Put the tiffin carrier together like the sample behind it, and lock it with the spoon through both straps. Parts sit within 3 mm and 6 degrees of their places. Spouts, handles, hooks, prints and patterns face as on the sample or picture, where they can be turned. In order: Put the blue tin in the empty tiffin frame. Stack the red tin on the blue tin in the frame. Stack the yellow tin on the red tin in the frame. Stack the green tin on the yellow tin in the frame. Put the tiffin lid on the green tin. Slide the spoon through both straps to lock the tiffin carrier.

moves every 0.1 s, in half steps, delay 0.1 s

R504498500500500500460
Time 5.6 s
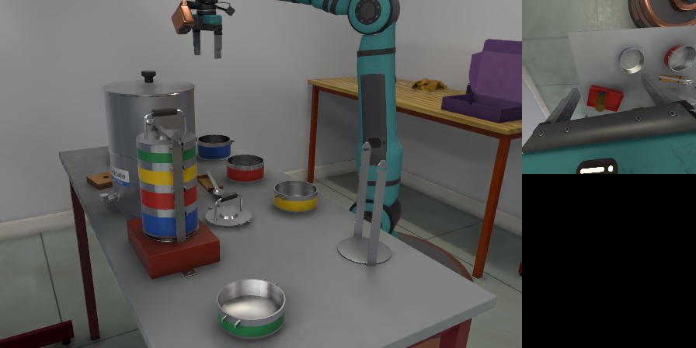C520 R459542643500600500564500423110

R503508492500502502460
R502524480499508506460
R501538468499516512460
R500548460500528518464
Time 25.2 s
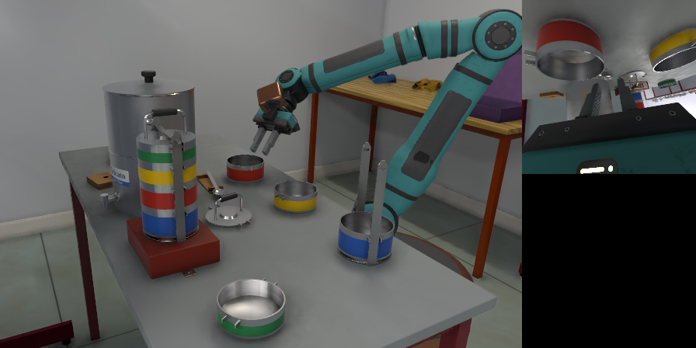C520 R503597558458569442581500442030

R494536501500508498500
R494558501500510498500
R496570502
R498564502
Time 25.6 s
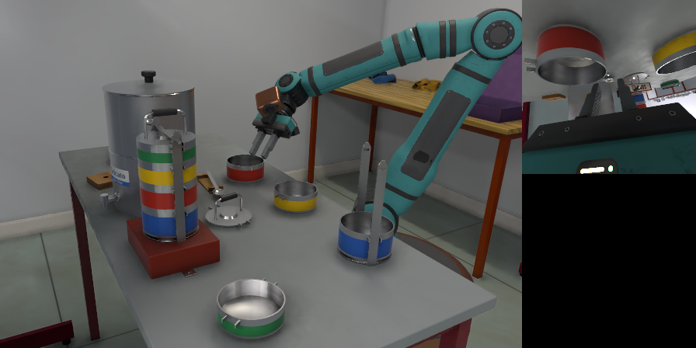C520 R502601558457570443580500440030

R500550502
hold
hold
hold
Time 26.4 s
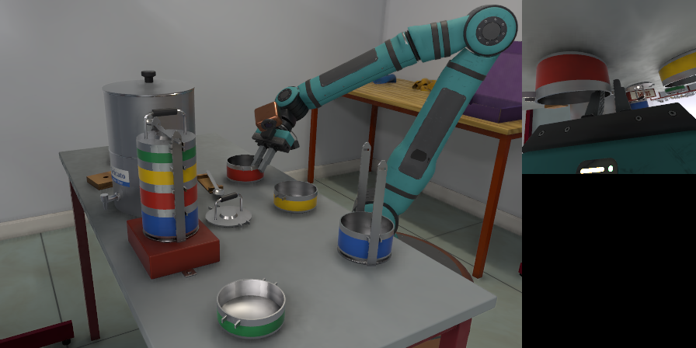C520 R501611558456570443579500438007

R502500502
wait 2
R502480500
R502460496
R513432477
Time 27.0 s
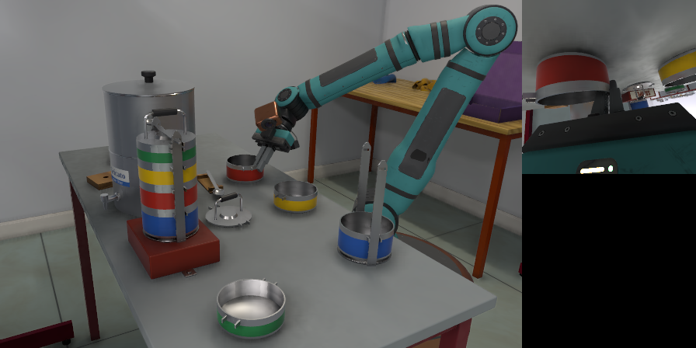C520 R502610558456570443579499438005

R527416453
R542408426
R552408405500500502500
R553412399
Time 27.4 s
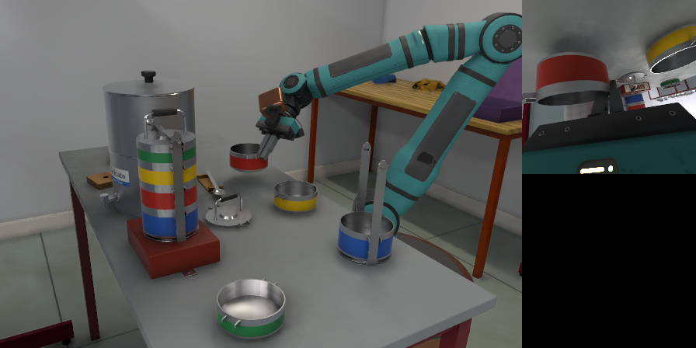C520 R505598551456570444579499438005

R553418397
R551422401
R546426404
R544430408
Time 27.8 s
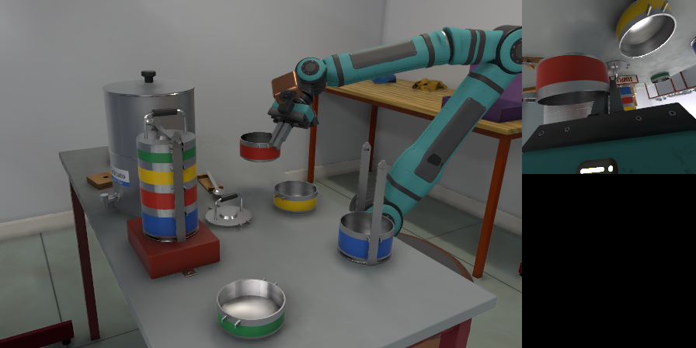C520 R513586535456570444578500438005

R542434412498500502500
R539438416498502500500
R539440418
R539440418498502500500
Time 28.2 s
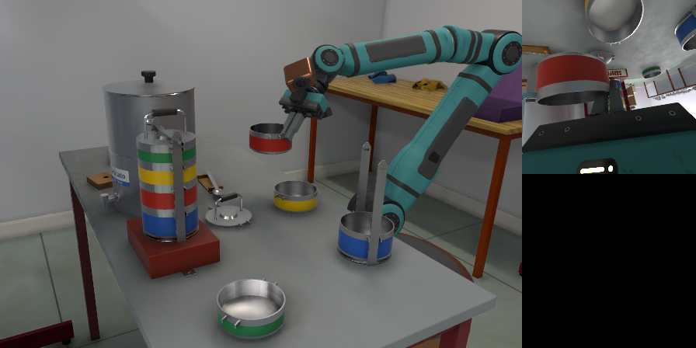C520 R519576522455570444578500437005

R539442418498502502500
R539442418498502502500
R541444418
R541444418498502500500
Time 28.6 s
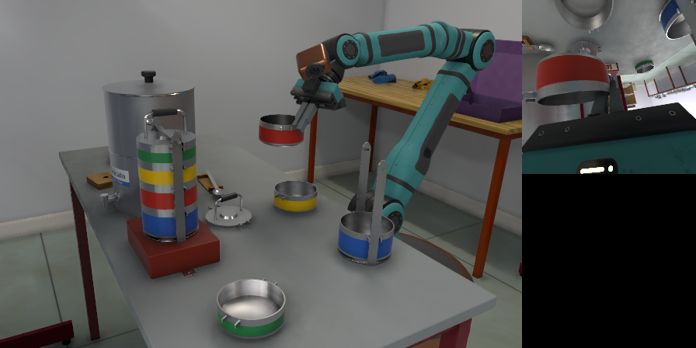C520 R525568510454570445577500436005

R543446416
R548446413498504500500
R550448411
R556450407500504500500
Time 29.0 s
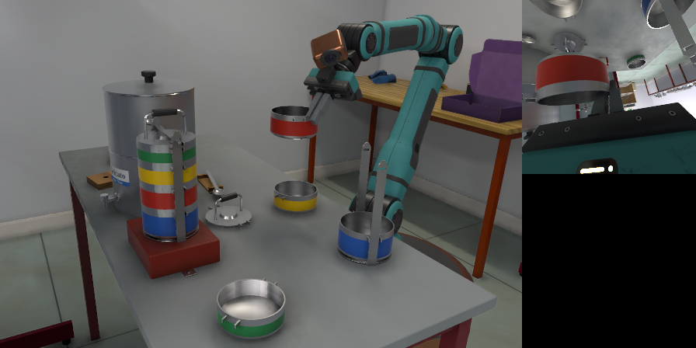C520 R532560497453569445576500435005

R561452404
R565456400500502500500
R572460395498502500500
R578464392498502500500
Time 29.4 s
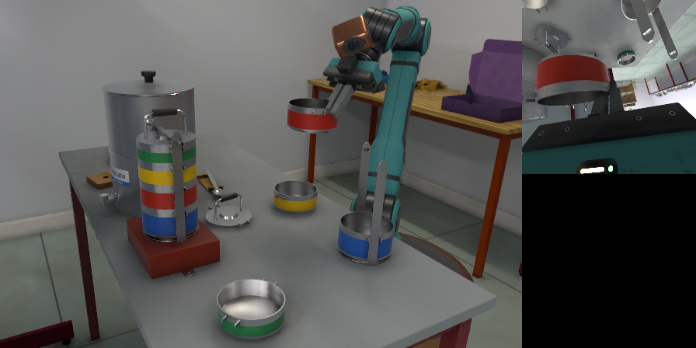C520 R541553483452570446574500433005

R587470387
R593478383500502500500
R597490384
R596502390
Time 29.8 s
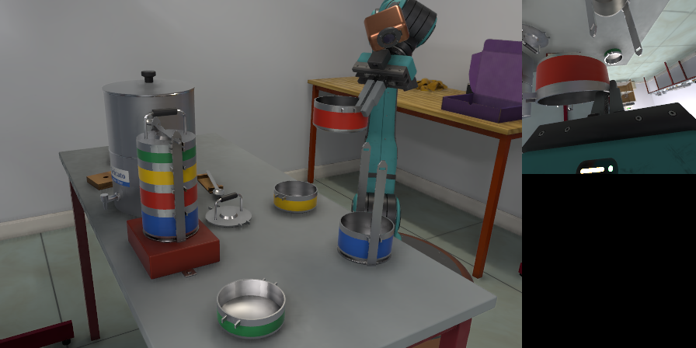C520 R553548466451569447573499432005

R580514412
R561518438
R536516466
R520508484
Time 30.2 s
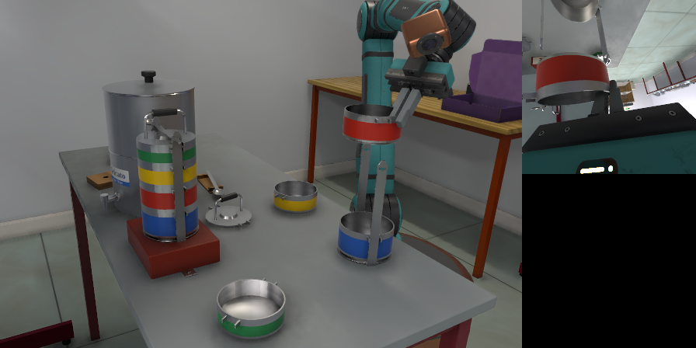C520 R565550453451569447573499432005

hold
hold
hold
hold
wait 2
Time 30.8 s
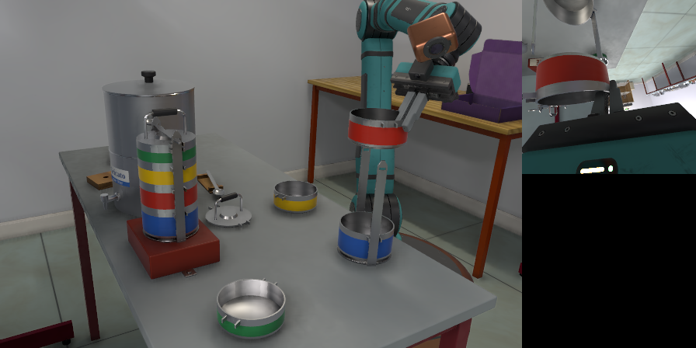C520 R567551451452570447573499432005

hold
R500504502
R498512504
R498526504
R500538504
R500554504
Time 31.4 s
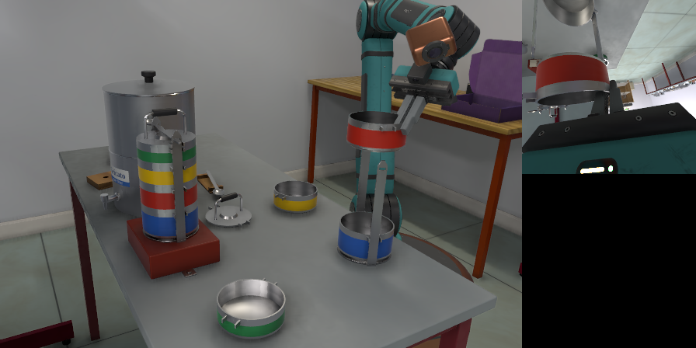C520 R566554451452569447573499432005

R502566502
R502582502
R502594502
R502602502
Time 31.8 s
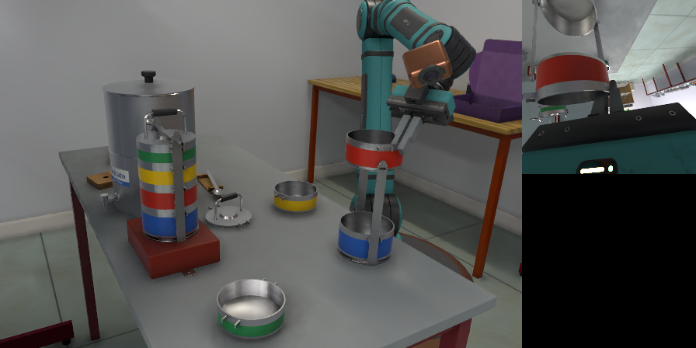C520 R566564451452569447573499432005

R502604502
R502606502
R502604502
R502594502
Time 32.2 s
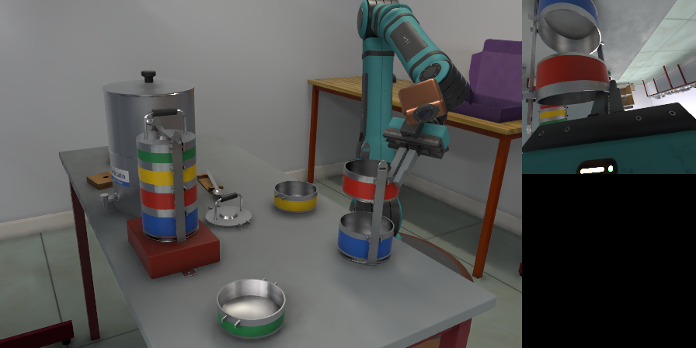C520 R566580451451569447573499432005

R502578502
R502558502
R502540502
R502528502
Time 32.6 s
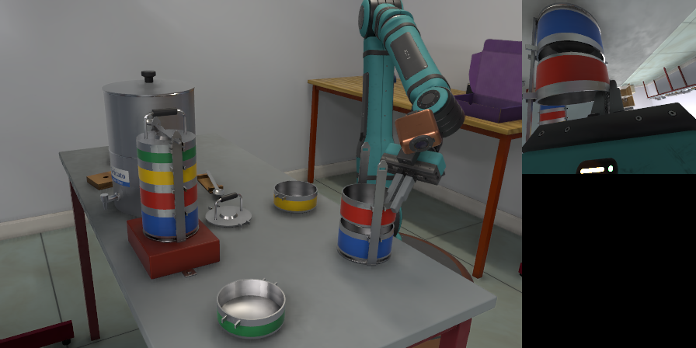C520 R566592451452569447573499432005

R502518502
hold
hold
hold
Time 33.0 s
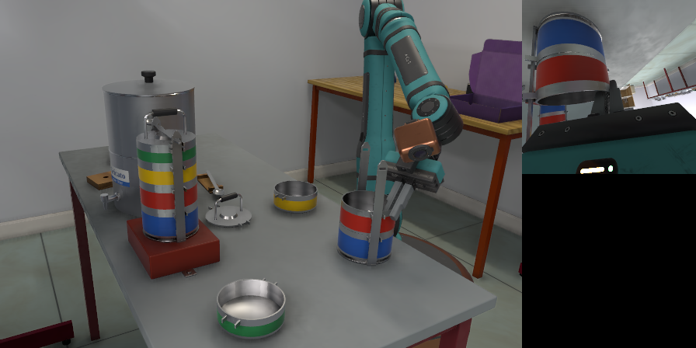C520 R566596451452569447573499432005

hold
R500500502500500500525
hold
hold
hold
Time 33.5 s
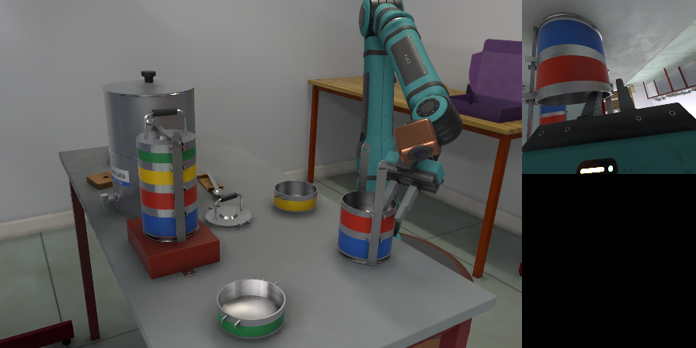C520 R566596451452570447573499432030

R502486502
R502466502
R505448507
R511438513
R520436536500508500500
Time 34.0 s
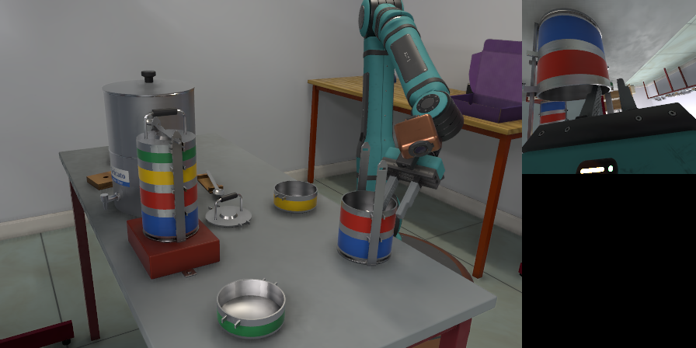C520 R566593452452570447573499432030

R533442570500520498500
R537452605500532498500
R530466632500540498500
R507482646502546498500
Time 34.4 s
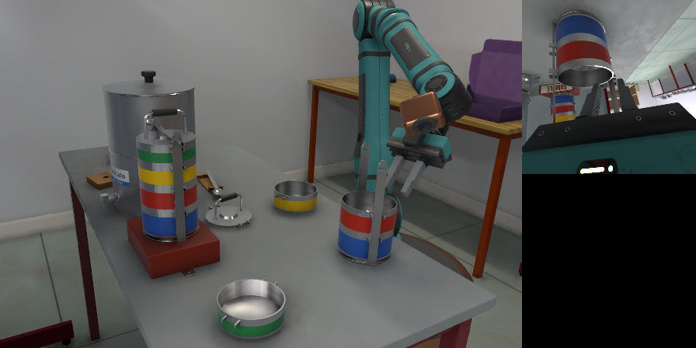C520 R570584460448570451568499427030

R478498649502548498500
R449512641504550496500
R422522628504550496500
R399532612504552496500
